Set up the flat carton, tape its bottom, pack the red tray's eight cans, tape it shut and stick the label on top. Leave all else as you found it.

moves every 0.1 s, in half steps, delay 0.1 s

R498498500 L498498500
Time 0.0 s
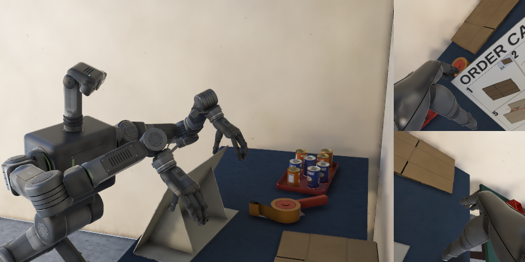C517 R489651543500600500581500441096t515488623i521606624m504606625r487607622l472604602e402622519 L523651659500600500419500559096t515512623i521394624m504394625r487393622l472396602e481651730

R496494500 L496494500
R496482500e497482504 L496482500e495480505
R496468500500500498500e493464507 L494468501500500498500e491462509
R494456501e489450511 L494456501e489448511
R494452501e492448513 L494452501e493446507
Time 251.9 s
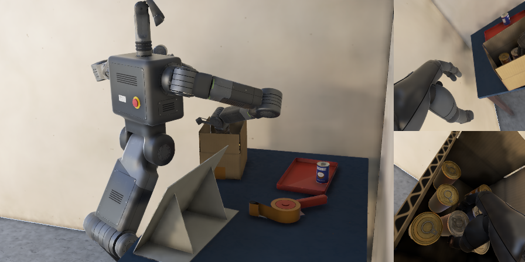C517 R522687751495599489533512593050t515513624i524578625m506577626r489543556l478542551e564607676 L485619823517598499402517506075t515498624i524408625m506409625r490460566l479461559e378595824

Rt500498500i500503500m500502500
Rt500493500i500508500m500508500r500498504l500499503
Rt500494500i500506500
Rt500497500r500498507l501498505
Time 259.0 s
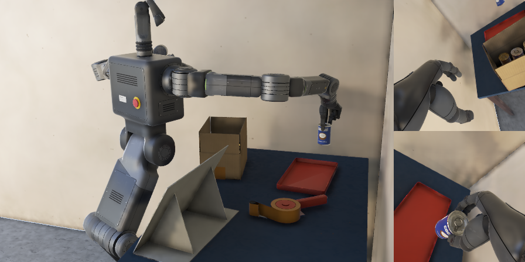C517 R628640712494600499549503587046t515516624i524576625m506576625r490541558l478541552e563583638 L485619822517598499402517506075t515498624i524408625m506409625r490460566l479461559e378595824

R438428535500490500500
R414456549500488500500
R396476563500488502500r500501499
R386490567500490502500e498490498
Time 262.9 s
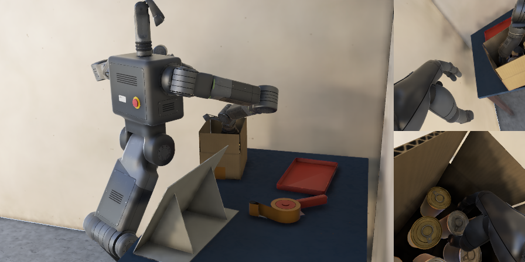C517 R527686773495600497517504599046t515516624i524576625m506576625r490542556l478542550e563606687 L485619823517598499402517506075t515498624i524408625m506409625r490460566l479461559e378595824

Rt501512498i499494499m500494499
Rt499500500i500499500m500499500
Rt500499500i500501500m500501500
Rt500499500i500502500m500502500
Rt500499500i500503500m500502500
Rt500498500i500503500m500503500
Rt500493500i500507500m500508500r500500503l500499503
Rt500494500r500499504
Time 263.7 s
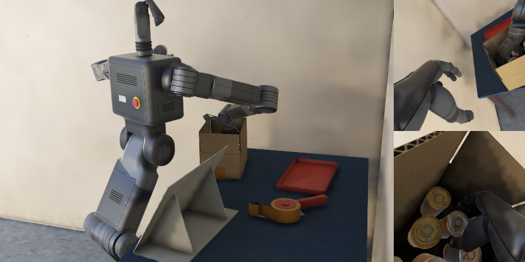C517 R527686773495600497517504599052t514512624i524580625m506579626r490542556l478542550e563606687 L485619823517598499402517506075t515498624i524408625m506409625r490460566l479461559e378595824

Rt500497500r500497504l501498506
Ri500502500r500499505l501499503
R500470498r500499505
R500420498r500500504l500500502
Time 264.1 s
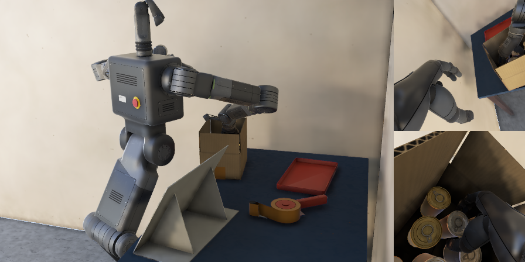C517 R527686773495600497517504599064t514507624i524586625m506586626r490540561l478540556e563606687 L485619823517598499402517506075t515498624i524408625m506409625r490460566l479461559e378595824

R502374496e521420488
R501360494r500500502e519410488
R499358494r500500501l500500502e513408491
R499362494e510412487
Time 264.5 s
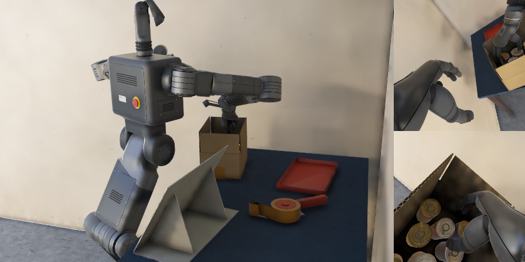C517 R528666773495600498517503599064t514507624i524586625m506586626r490540566l478540558e566594685 L485619823517598499402517506075t515498624i524408625m506409625r490460566l479461559e378595824

R510370487498496500500 L506500501502504502500
R531392473494488499500l501499501 L515502506502510502500
R558420454490478497500 L529506513501518506500
R586448435486470496500 L542510519503524508500
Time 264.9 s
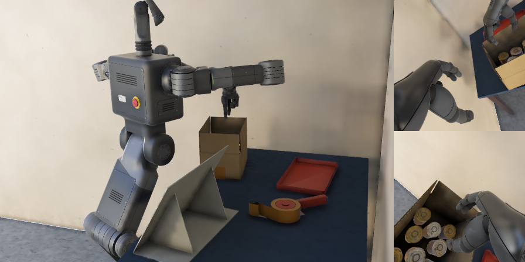C517 R530641771495600496513505599064t514507624i524586625m506586626r490540566l478539559e567578680 L486619824516599499402516509075t515498624i524408625m506409625r490460566l479461559e380596825

R603466423484464496500 L550514524505530511500
R610472418484460496500 L553516526505534511500
R606474418485458494500 L551514526503534510500
R604474417483458494500e494494445 L551516528503534510500
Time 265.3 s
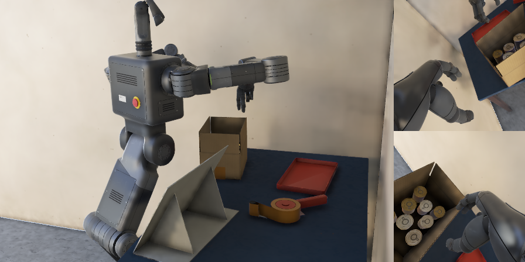C517 R549633757500599486492514599064t514507624i524586625m506586626r490540566l479539560e568574664 L494622828510600498405510528075t515498624i524408625m506409625r490460566l479461559e395602828

R604474417483458494500e494492461 L549514528505532511500
R604474419483460494500 L549514526505532511500
R582476435487466494500 L540510521505526509500
R543490463
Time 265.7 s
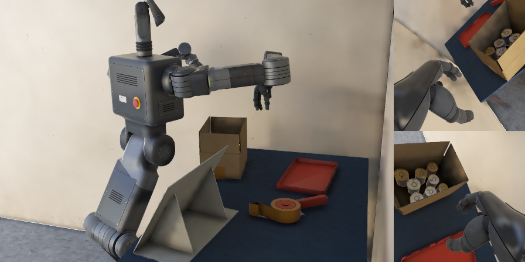C517 R570628740509597476466525590064t514507624i524586625m506586626r490540566l479539560e567573654 L504625834502600499413502549075t515498624i524408625m506409625r490460566l479461559e414603830

hold
hold
hold
L498498500500500500500
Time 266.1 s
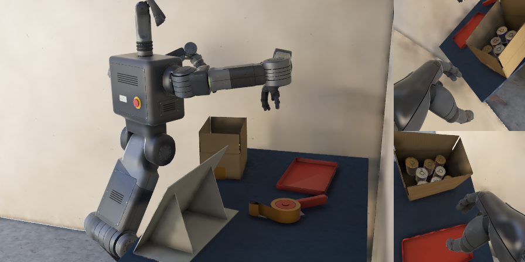C517 R576627735512596474459529587064t514507624i524586625m506586626r490540566l479539560e567573653 L507627836500600500416500554075t515498624i524408625m506409625r490460566l479461559e419602830

R500498500
R502498500
R500498502
hold
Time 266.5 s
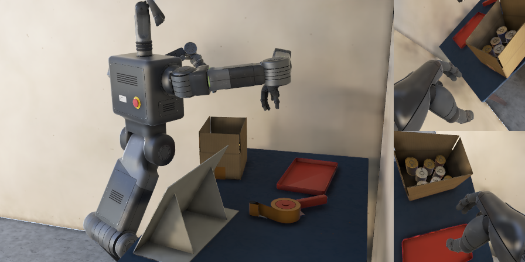C517 R576627736512596474459529587064t514507624i524586625m506586626r490540566l479539560e567573653 L507627836500600500416500555075t515498624i524408625m506409625r490460566l479461559e419602830

hold
hold
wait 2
Lt500505500i500494499m500497500r500500501
Lt499517497i499481494m499486497r499498514l501501507
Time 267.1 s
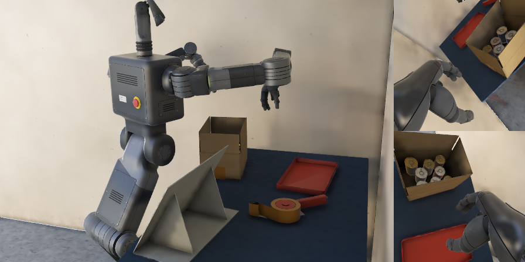C517 R576627736512596474459529587064t514507624i524586625m506586626r490540566l479539560e567573654 L507627836500600500416500554075t515498624i524408625m506409625r490460566l479461559e419602830

R498498498 Lt499527492i498473489m499476492r496476541l499495529
Lt502529485i497474486m498470486r494436544l494461544
Lt501521487i498482489r496414519l489422521
Lt499510491i499489492m499487492r500436496l492426496
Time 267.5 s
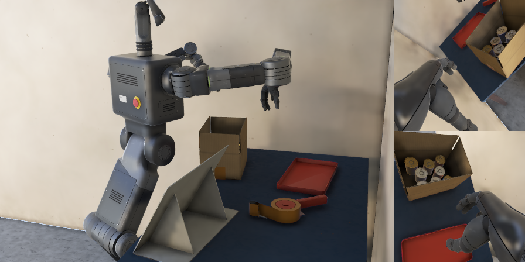C517 R576627736512596474459529587064t514507624i524586625m506586626r490540566l479539560e567573653 L507627836500600500416500554096t515525617i522381615m505384617r486435610l476453592e419602830

Lt499505494i500495496m499493495r503471489
Lr502492495l501487489
Rt501500500 Lr501497498l501494493
Rt517509501i500510499m500504500r500500501
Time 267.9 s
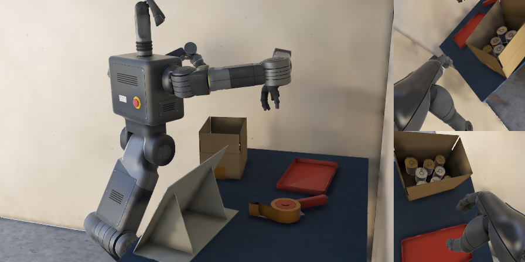C517 R576627736512596474459529587064t514507624i524586625m506586626r490540566l479539560e567573653 L507627836500600500416500555096t515536607i521370607m504370608r487371605l469379588e419602830

Rt543530495i501528494m500516501r499500517l500499504
Rt553554478i502544482m499539496r496527548l496508529 Ll500499499
Rt536569461i502540477m499555481r492579545l488542544
Rt496569455i501525481m498546476r494597513l477575523
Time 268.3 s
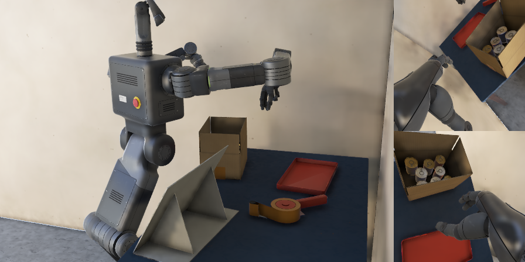C517 R576627736512596474459529587061t558535619i525616619m506606627r489542590l481539570e567573653 L507627836500600500416500555096t515536606i521370607m504370608r487369605l469375583e419602830

Rt486543470i501512489m499525482r496573482l484573494
Rt485519487i501506494m499509492l495538484
Rt492505497m500503497r500510491l501513489
Rr500504496l501505495
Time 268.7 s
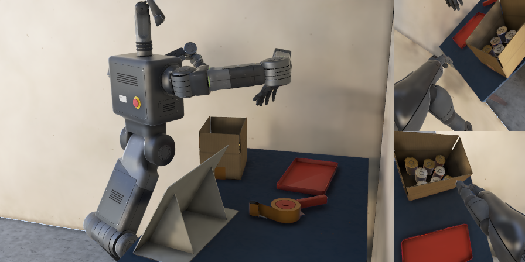C517 R576627736512596474459529587031t560602575i527642599m504652603r482641601l459618590e567573653 L507627836500600500416500554096t515536606i521370607m504370608r487369605l469375583e419602830

B498503494
Rt500501500 B496509485
B494517473
B492524463
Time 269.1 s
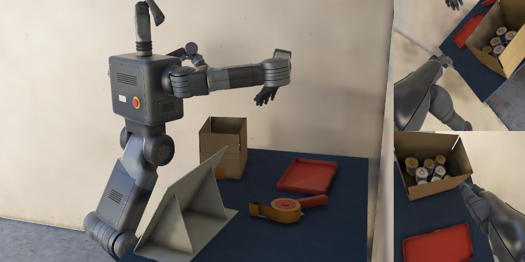C517 R576627734512596474461529587030t556603575i527643597m504654602r482645597l460623585e564573652 L509627835500600500417500556096t515536606i521370607m504370608r487369605l469375583e420602831

B490530452
B488535444
B487539437
B485544430
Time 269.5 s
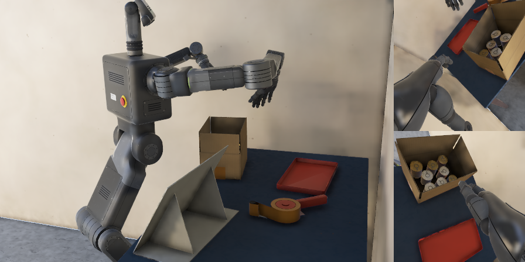C517 R567627724508596472473529592030t556604574i527643597m504654602r482645597l460623585e545573643 L513627833500600500425500566096t515536606i521370607m504370608r487369605l469375583e425602840

B485548423
B485549421
B484551419
B484551418
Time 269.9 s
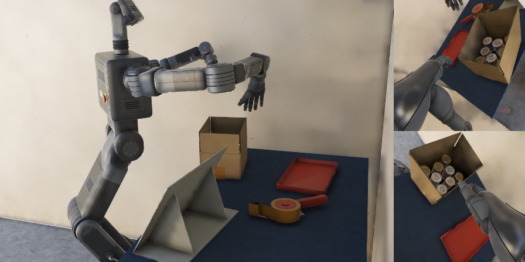C517 R550627708502596471493529596030t556604574i527643597m504654602r482645597l460623585e512573635 L522626826500600500442500581096t515536606i521370607m504370608r487369605l469375583e438602853

B484551419
B485549422
B485545427
B486541433
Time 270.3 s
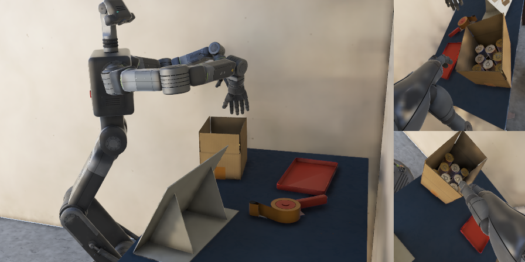C517 R529627697495596472516529594030t556604574i527643597m504654602r482645597l460623585e475573634 L529627818500600500462500593096t515536606i521370607m504370608r487369605l469375583e454602863

B488537440
B489532449
B491527457
B493520468
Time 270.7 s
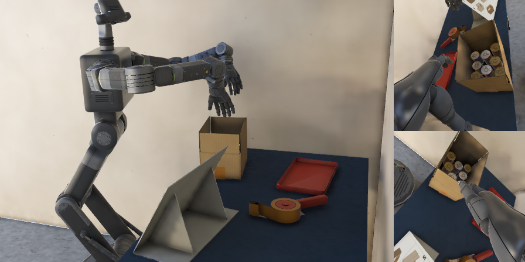C517 R511626691490596473533529590030t556604574i527643597m504654602r482645597l460623585e447573639 L533627810500600500480500598096t515536606i521370607m504370608r487369605l469375583e468602868

B495513479
B497505491
hold
hold
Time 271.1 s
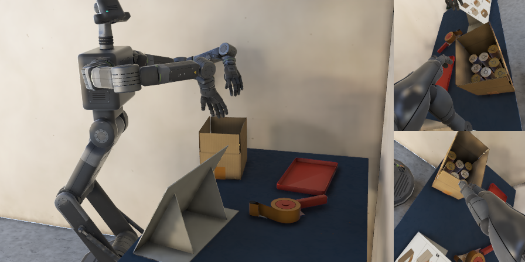C517 R505626691489596473539529588030t556604574i527643597m504654602r482645597l460623585e436573643 L535627808500600500486500599096t515536606i521370607m504370608r487369605l469375583e473602870

hold
hold
hold
E506499
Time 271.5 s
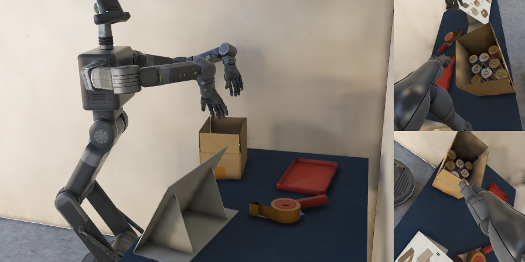C517 R505627689488596474538529588030t556604574i527643597m504654602r482645597l460623585e436573642 L535627807500600500486500599096t515536606i521370607m504370608r487369605l469375583e473602870

E527494
E558487
E589480
E608475
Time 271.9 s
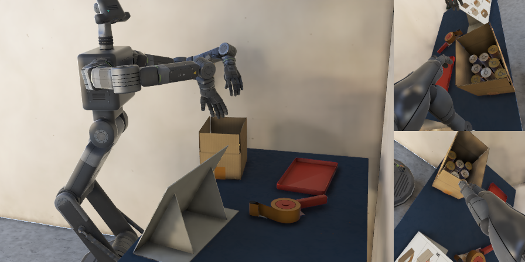C517 R505627690489596474539529588030t556604574i527643597m504654602r482645597l460623585e436573643 L535627807500600500486500599096t515536606i521370607m504370608r487369605l469375583e473602870

E607476
E586480
E552488
hold
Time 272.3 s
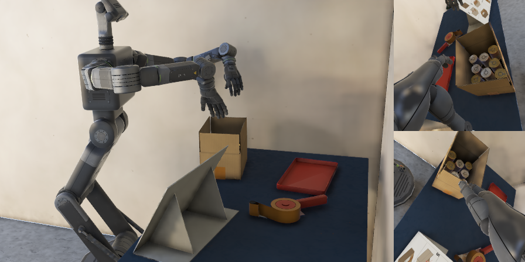C517 R505627690488596474538529588030t556604574i527643597m504654602r482645597l460623585e436573643 L535627807500600500486500599096t515536606i521370607m504370608r487369605l469375583e473602870

hold
hold
hold
hold
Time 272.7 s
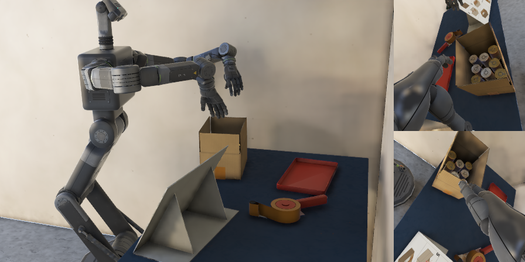C517 R505627690488596474538529588030t556604574i527643597m504654602r482645597l460623585e436573643 L535627807500600500486500599096t515536606i521370607m504370608r487369605l469375583e473602870

hold
R500520512 L503532538500520500500
R501544524 L510568573500540500500
R502566532 L512596589500548500500
R504572532500498500500 L509600571500542500500
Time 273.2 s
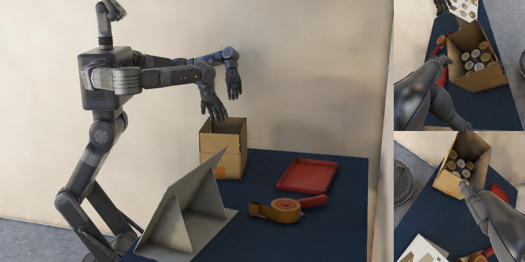C517 R505632693488596474538529588030t556604574i527643597m504654602r482645597l460623585e438575643 L536635816500600500503500600096t515536606i521370607m504370608r487369604l469375583e472604870

R504590530e524530513 L503610538500530500500
R504600530 L496608503500516498500
R505578542 L490582467
R508544558500500498500 L487542445
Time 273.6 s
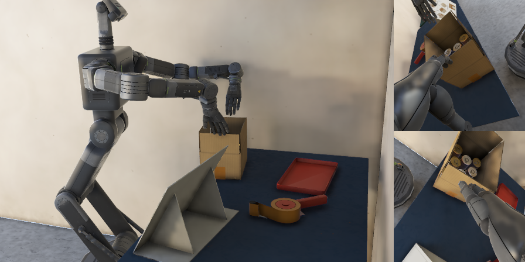C517 R506651699488596473538529588030t556604574i527643597m504654602r482645597l460623585e442581646 L537657822500600499521501598096t515536606i521370607m504370608r487369604l469375583e472610866

R511520569 L483520432
R512518573 L482518428e505514479
R514528573 L482528428m501500500e507518475
R513542567 L485542433e507520473
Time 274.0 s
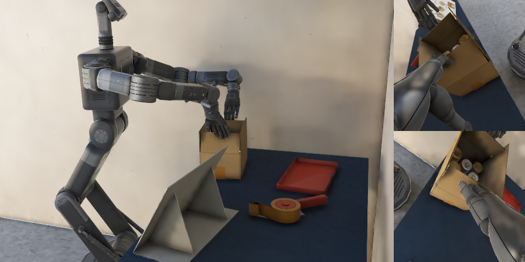C517 R509656712489596473538529588028t556604574i527643597m503651605r482645597l460623585e450584652 L534662809500600499521500598096t515536606i521372608m504370608r487369604l469375583e472615863

R509558555m502504496 L486558443i500498499
R505566542m502504495e529528537 L490566457i500498499m500498500
R501570524m502504495 L493570475
R499562510504498497500m502503496 L496560482502500500500m499497500
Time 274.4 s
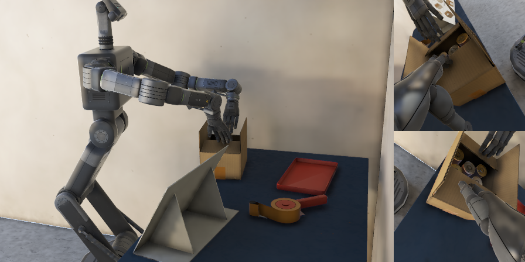C517 R511667722489596474538529588029t556604574i527643597m503652603r482645597l460623585e457589660 L532673799500600499521501598096t515536606i521370607m505371608r487369604l469375583e473620858

R494522501519500489500 L497504464m499498500
R492476499536504479500 L498440436
R489444495545506472500m502502498 L499396415
R487440494547506472500m501501499 L497392414
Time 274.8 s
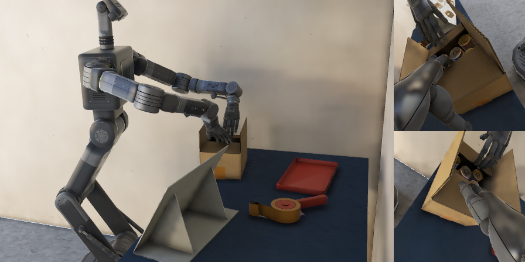C517 R511669723498599490542510590030t556604574i527643597m505655600r482645597l460623585e453594656 L532671790500600499521501598096t515536606i521370607m504368608r487369604l469375584e474621853

R489440493547504472500m501500500 L497392414m500501500
R491444495545506472500m499498502 L499398419
R496462497530504482500m499498502 L499432448
R498482498513502492500
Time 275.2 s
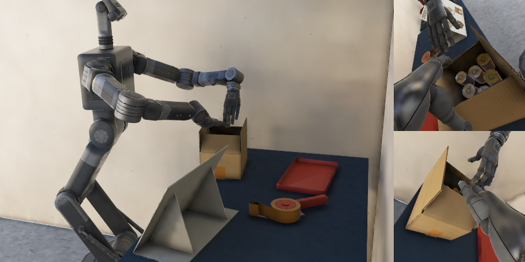C517 R510658723517597520544475586030t556604574i527643597m505654601r482645597l460623585e437598645 L532651774500600500521500598096t515536606i521370607m504369608r487369604l469375583e480614845

R500496502e502496500
hold
L499498504
hold
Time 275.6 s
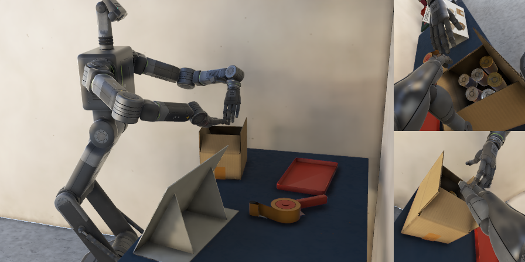C517 R510657724518596522543472586030t556604574i527643597m505653602r482645597l460623585e435598643 L532650773500600500521500598096t515536606i521370607m504369608r487369604l469375584e482613844

hold
hold
R496498503
R496498503
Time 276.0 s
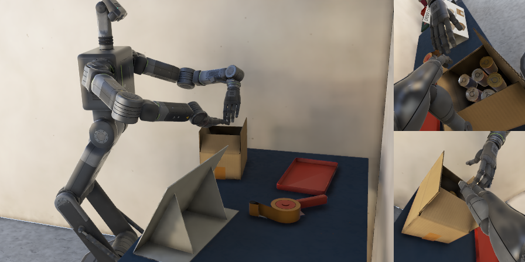C517 R510657723518596522543472586030t556604574i527643597m505653602r482645597l460623585e435598643 L532649772500600500521500598096t515536606i521370607m504369608r487369604l469375584e482613844

hold
hold
R493498509501508496500 L498498500
R488500516503514494500e502482498 L498498498
R485500522503518494500e503470496
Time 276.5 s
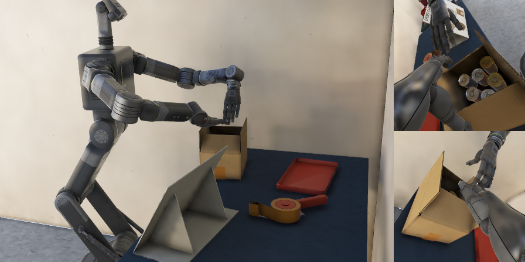C517 R510658724519596522545471585030t556604574i527643597m505653602r482645597l460623585e435598643 L532649773500600500521500598096t515536606i521370607m504369608r487369604l469375584e482613844

R485500522503516494500 L498498498e502494500
R483498524505516493500 L498500498
R481498527505514493500 L498500498
R483500526505516493500 L497500496
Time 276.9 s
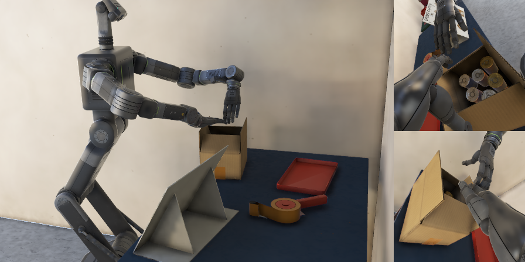C517 R507658728526594522552467579030t556604574i527643597m505653602r482645597l460623585e435595642 L532650772500600500521500598096t515536606i521370607m504369608r487369604l469375584e482612844

R482502531505522491500 L497498494
R479502537506528487500 L497498494
R473500542508534485500 L497500494
R472500546510538483500 L495500495
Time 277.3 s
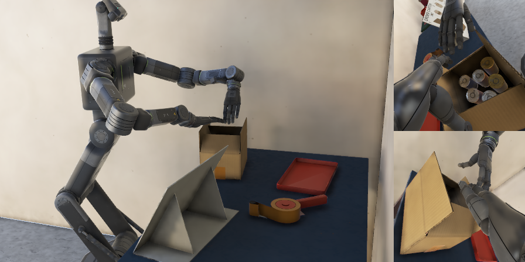C517 R504658734534591522561461569030t556604574i527643597m505653602r482645597l460623585e428611643 L532650771500600500521500598096t515536606i521370607m504369608r487369604l469375584e482612843

R467502559512546480500 L495500493
R461504572513554476500e445652604 L496502488
R456506576515556474500e425656637 L496506482
R453512573514554472500e411636649 L493514479
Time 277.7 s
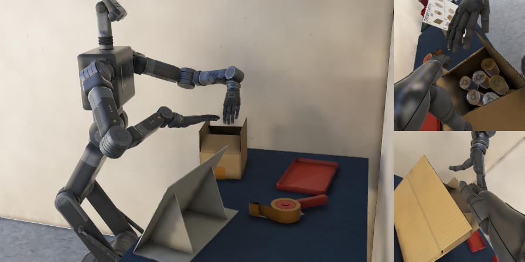C517 R498659744551585516572448545030t556604574i527643597m505653602r482645597l460623585e419637656 L531650769500600500521500598096t515536606i521370607m504369608r487369604l469375584e482613842

R454522550509538477500e414590612 L492538469
R460528532501520480500 L491562461
R475526511 L492578469
R489518506497500494500 L496582484
